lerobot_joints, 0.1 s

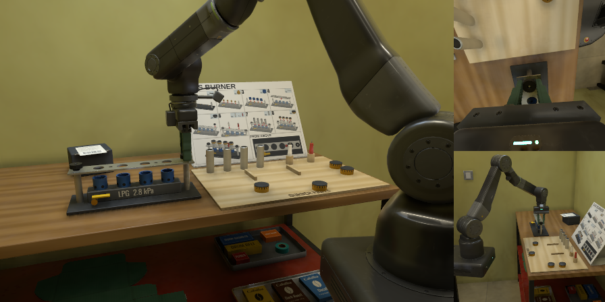R joints -52 43 76 0 62 130, 450 392 106, 0 0 -100, -98 -21 0, 27. Torso joints 435. Base. Camera -409 337 325, 97 -6 -24, -6 -100 -1
{"j1.pos": -51.9, "j2.pos": 42.8, "j3.pos": 75.7, "j4.pos": 0.0, "j5.pos": 61.6, "j6.pos": 130.1, "grip.pos": 24, "t1.pos": 435.4, "forward.pos": 0.0, "left.pos": 0.0, "turn_left.pos": 0.0}

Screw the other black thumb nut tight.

{"j1.pos": -51.9, "j2.pos": 42.8, "j3.pos": 75.7, "j4.pos": 0.0, "j5.pos": 61.6, "j6.pos": 130.4, "grip.pos": 34, "t1.pos": 435.4, "forward.pos": 0.0, "left.pos": -0.1, "turn_left.pos": 0.0}
